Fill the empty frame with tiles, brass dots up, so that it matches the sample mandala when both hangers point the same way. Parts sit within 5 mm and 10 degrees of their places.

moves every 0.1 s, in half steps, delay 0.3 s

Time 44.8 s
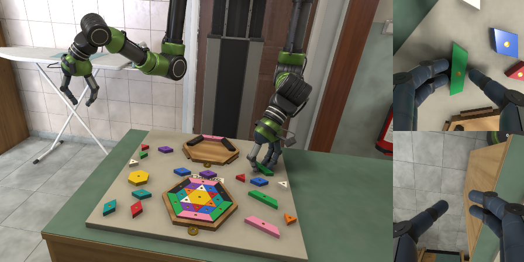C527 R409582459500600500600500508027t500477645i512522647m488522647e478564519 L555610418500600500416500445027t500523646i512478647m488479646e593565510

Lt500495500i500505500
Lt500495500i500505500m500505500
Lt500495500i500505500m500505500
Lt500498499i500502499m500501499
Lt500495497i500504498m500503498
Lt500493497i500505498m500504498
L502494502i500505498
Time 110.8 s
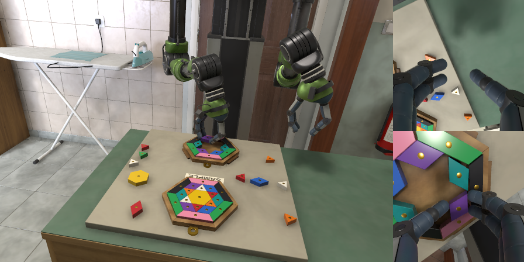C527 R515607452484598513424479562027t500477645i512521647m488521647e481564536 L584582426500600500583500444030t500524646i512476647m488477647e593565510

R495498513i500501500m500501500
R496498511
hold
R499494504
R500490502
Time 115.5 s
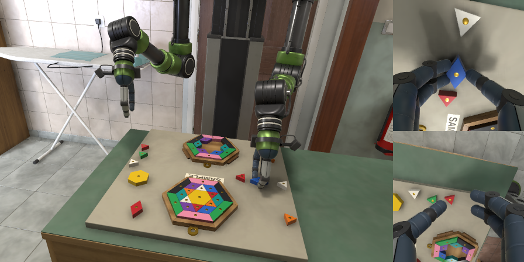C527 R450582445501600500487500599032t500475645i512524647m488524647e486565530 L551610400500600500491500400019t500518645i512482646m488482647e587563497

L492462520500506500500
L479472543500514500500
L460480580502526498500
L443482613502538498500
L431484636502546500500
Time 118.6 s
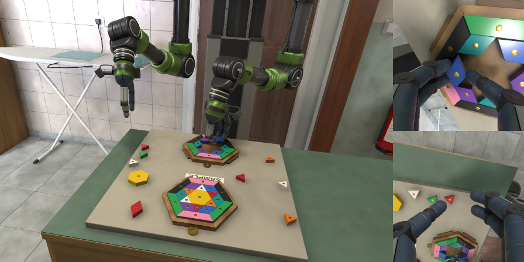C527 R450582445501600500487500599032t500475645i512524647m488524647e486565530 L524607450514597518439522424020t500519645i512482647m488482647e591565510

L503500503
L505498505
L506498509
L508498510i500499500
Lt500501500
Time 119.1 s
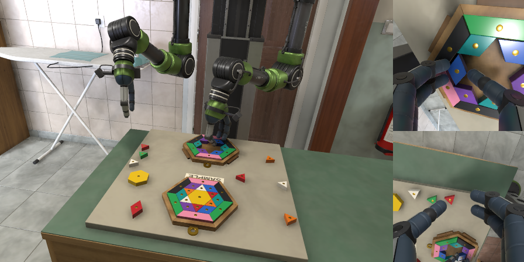C527 R450583445501600500487500599032t500475645i512524647m488524647e486565530 L524607450514597518439522424025t500521645i512479647m488479647e592565510

L506498507
L503494503
L500488502
L500480500
L502476498
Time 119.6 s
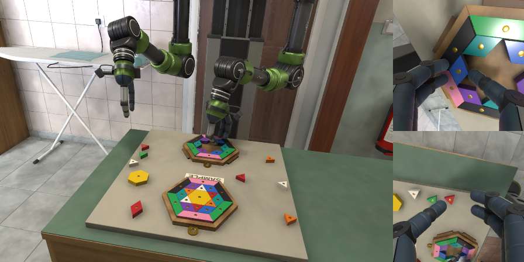C527 R450582445501600500487500599032t500475645i512524647m488524647e486565530 L525607452514597518439522424026t500522645i512479647m488479647e593565511

L509478484493494506500
L521486463486484509500
L538490422481468508500
L555492384482454504500
L565490355484442499500
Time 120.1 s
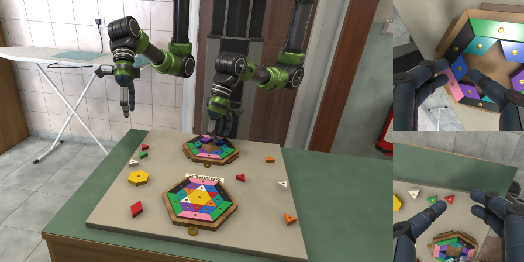C527 R450583445501600500487500599032t500475645i512524647m488524647e486565530 L526603449511598515441519421027t500523645i512479647m488479647e593565511

L568492344487438497500
L570492342487438497500
L570494342487438499500
L572498341487438499500
L572502341490436500500
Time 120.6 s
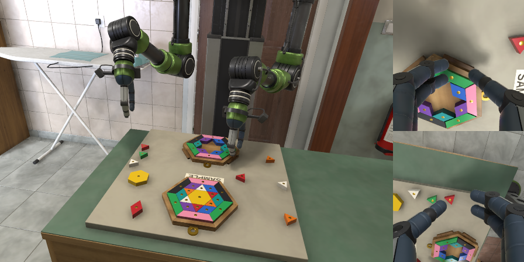C527 R450583445501600500487500599032t500475645i512524647m488524647e486565530 L538602422506599508474510404027t500523645i512479647m488479647e588564503

L572506341490436500500
L570508342490436502500
L567508346490440502500
L563508357491444504500
L551506387493456504500
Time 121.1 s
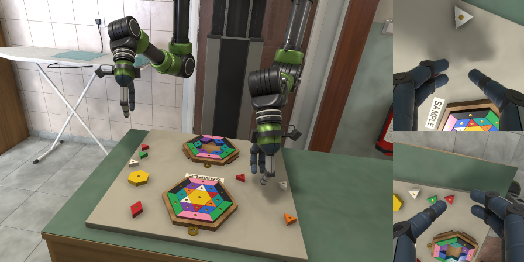C527 R450582445501600500487500599032t500475645i512524647m488524647e486565530 L552603389503600504518504402027t500523645i512479647m488479647e581559483

L536504421494468501500
L520500459496482501500
L510498481
hold
hold
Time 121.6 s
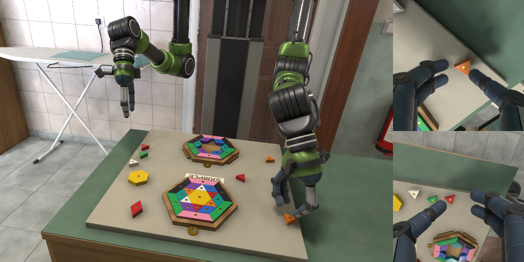C527 R450582445501600500487500599032t500475645i512524647m488524647e486565530 L561604367500600501546501411027t500523645i512479647m488479647e579551465

hold
L498514502t500497500i500503500m500503500
L498528500t500497499i500503499m500503499
L498536502t500498500i500503500m500502500
L500530502t500498499i500502499m500502499
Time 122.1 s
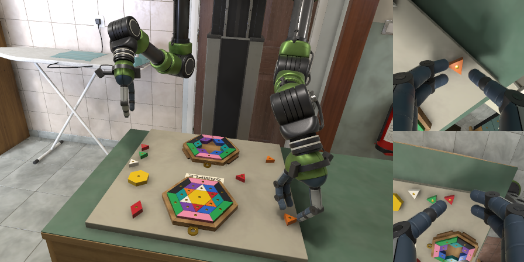C527 R450582445501600500487500599032t500475645i512524647m488524647e486565530 L562605366500600500547500412026t500522645i512479647m488479647e579551464

L500518502t500501500i500499500m500499500
L500508502t500497500i500502500m500502500
Lt500495499i500504499m500504499
hold
Lt500502501i500499501m500499501
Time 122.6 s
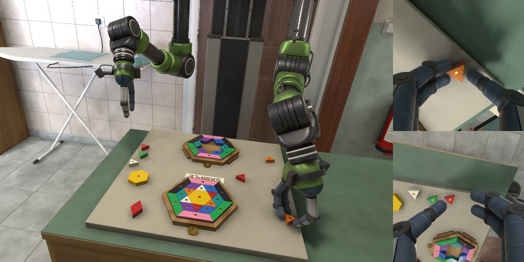C527 R450582445501600500487500599032t500475645i512524647m488524647e486565530 L561610366500600500547500412021t500520645i512481646m488482646e579551464

Li500497501m500497501
Lt500498501i500503501m500503501
hold
Lt500495500i500505500
Lt500495500i500505500m500505500
Lt500501500i500505500m500505500
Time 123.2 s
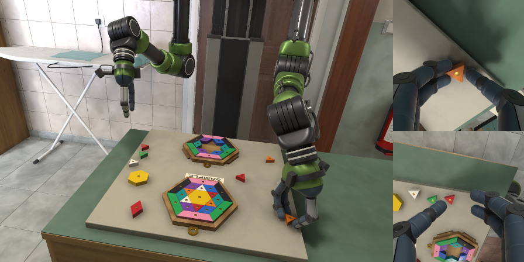C527 R450582445501600500487500599032t500475645i512524647m488524647e486565530 L561610366500600500547500412015t500517645i512484647m488484647e579551464

Lt500501500i500500499m500506500
Li500500499m500506499
Lm500507499
Lt500496498i500503499m500503498
Lt500493497i500506498m500505497
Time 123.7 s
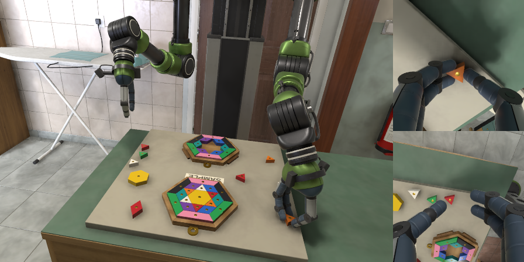C527 R450582445501600500487500599032t500475645i512524647m488524647e486565530 L561610366500600500547500412010t500516646i512488647m488490647e579551464

L500494502t500492497
L500486502t500494498i500505499
L500474502t500496499i500504499m500504499
L500462502
L495460513500502498500
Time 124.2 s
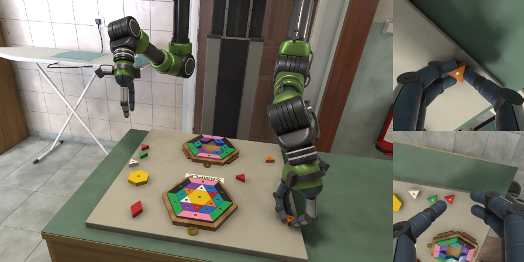C527 R450582445501600500487500599032t500475645i512524647m488524647e486565530 L561610366500600500547500412007t500514645i512489646m488491646e579551464

L485468534497508495500
L466478569494516491500
L444484608491528486500
L424484641490534482500t500494498
L415484658489538480500i500505498
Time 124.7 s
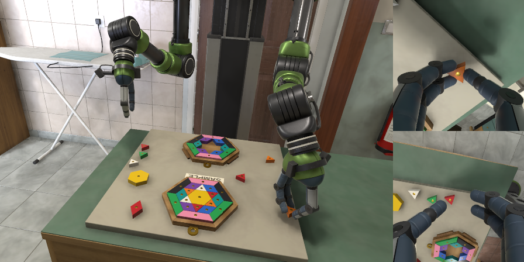C527 R450583445501600500487500599032t500475645i512524647m488524647e486565530 L560604369501600499545498411008t500515645i512489646m488491647e579553469

L415486664491540479500t500493498i500506498m500505498
L415492664491540477500
L415498664493540477500t500494498
L415504664494540475500
L416506659494540475500
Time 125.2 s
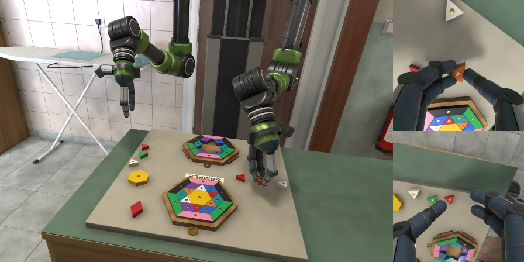C527 R450582446501600500487500599032t500475645i512524647m488524647e486565530 L547601393512599491525488404007t500514645i512489646m488491647e580561489

L419508655497538476500
L431506634498532480500
L448506601499524484500
L467504564500514490500
L485502534
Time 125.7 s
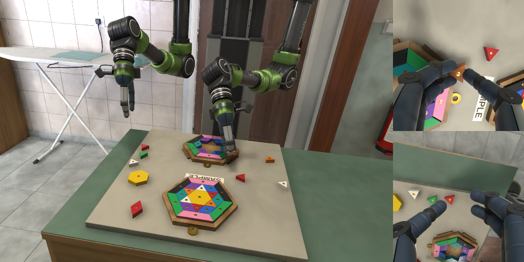C527 R450582445501600500487500599032t500475645i512524647m488524647e486565530 L530601426525595480494481402007t500514645i512489646m488491647e585564505

L493500514t500496498i500504498m500504498
hold
hold
Lm500503499
L502502502
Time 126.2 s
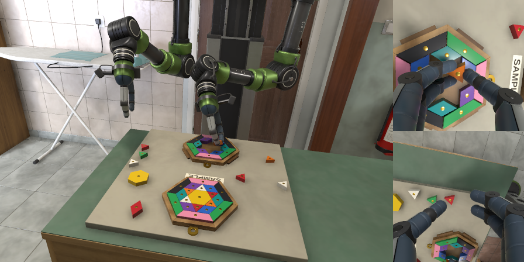C527 R450583445501600500487500599032t500475645i512524647m488524647e486565530 L523602439529593476482481403007t500515645i512489646m488491647e586564508

L503510503500502500500
L503522505
L503524505
L503520503500502500500
hold
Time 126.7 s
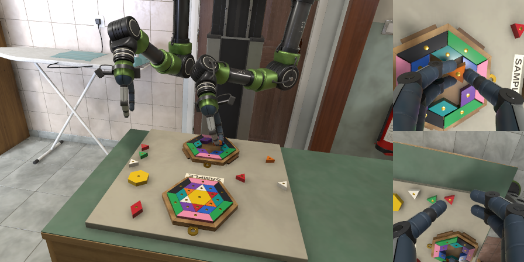C527 R450583445501600500487500599032t500475645i512524647m488524647e486565530 L523603439529593477482481403008t500515645i512489646m488491647e586564508

L502506502
hold
hold
hold
Lt500497499m500503499
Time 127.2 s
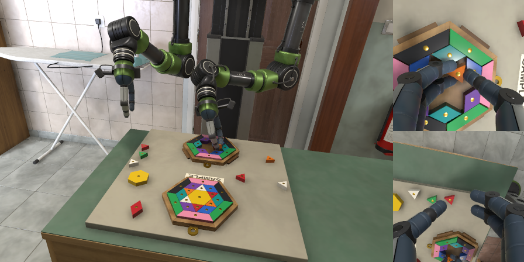C527 R450583445501600500487500599032t500475645i512524647m488524647e486565530 L523606440529593476481482404008t500515645i512489646m488491647e587564508

L500500502t500499500i500501500m500501500
L500502502t500501500i500499500m500499500
L500502500t500502500i500498500m500498500
L502500498t500503500i500496500m500496500
L501496494t500504500i500495500m500495500
L503496487
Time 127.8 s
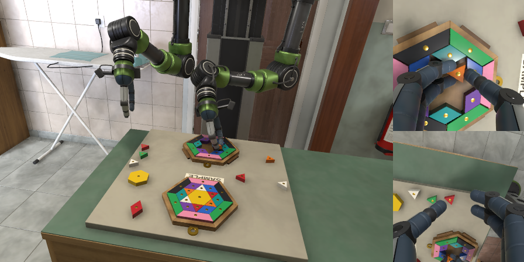C527 R450583445501600500487500599032t500475645i512524647m488524647e486565530 L523607440529593476481482404010t500516645i512488646m488490647e587564508

L504496483t500501500i500497500m500494500
L507498484i500498500
L510498488
hold
L507498496
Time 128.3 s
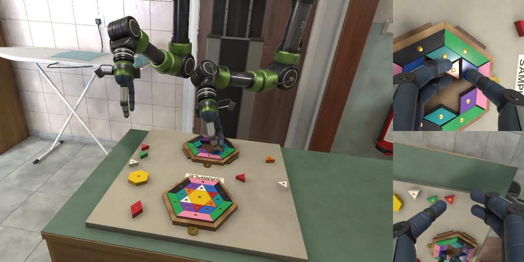C527 R450583445501600500487500599032t500475645i512524647m488524647e486565530 L523606437529593477481482404020t500520645i512483646m488483647e586564508

L504494499
L500488502
L500480502
L502476502500498500500
L516478488499486506500
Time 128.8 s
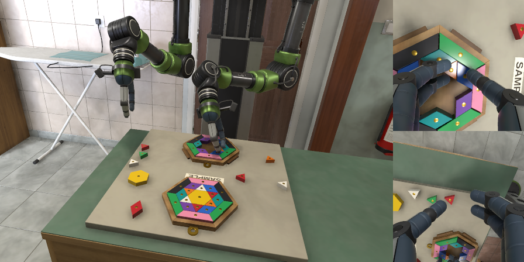C527 R450582445501600500487500599032t500475645i512524647m488524647e486565530 L524606436529593477481482404021t500519645i512482646m488481647e587564508

L535484472497470513500
L566488445495442524500
L594490424493420532500
L611490408494402538500
L618494403494394538500
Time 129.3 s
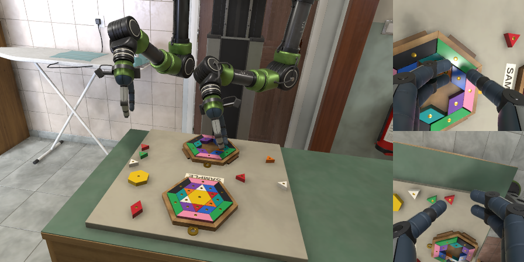C527 R450583445501600500487500599032t500475645i512524647m488524647e486565530 L527602433527594479491480402021t500519645i512482646m488481647e586564507

L620500400497390535500
L619506398501390533500
L616510403506394527500
L609512409507400525500
L587510430508420517500
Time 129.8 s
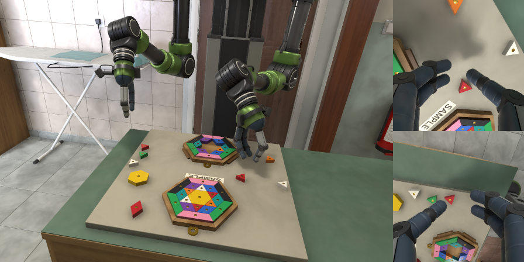C527 R450582445501600500487500599032t500475645i512524647m488524647e486565530 L551602413511599492566486426021t500519645i512482646m488481647e584563499

L563508450506444511500
L535504474503470505500
hold
hold
L500498502500498500500
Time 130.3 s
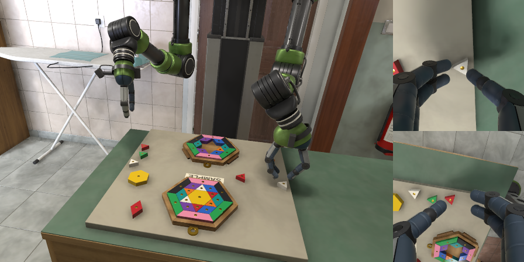C527 R450583445501600500487500599032t500475645i512524647m488524647e486565530 L566604399501600500595499468021t500519645i512482646m488481647e582560485

hold
hold
hold
L500516502
L500530502500502500500
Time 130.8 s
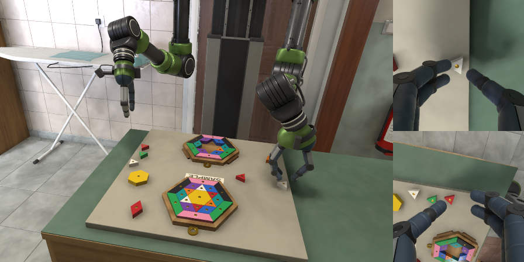C527 R450582445501600500487500599032t500475645i512524647m488524647e486565530 L567604398500600500596500472021t500519645i512482646m488481647e582559483

L500538502
L500532502
hold
L500508502
hold
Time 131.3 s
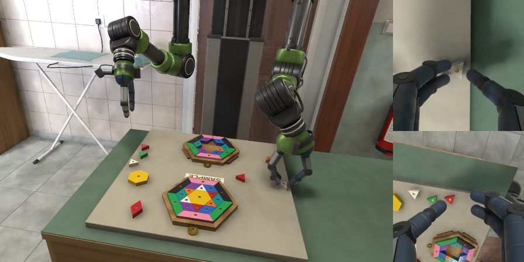C527 R450582445501600500487500599032t500475645i512524647m488524647e486565530 L567609398500600500596500471021t500519645i512482646m488481647e582560483

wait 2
Lt500495500i500504500m500506499
hold
Lt500495500i500504500m500506500
Lt500495500i500505500m500505500
Lt500495500m500505500
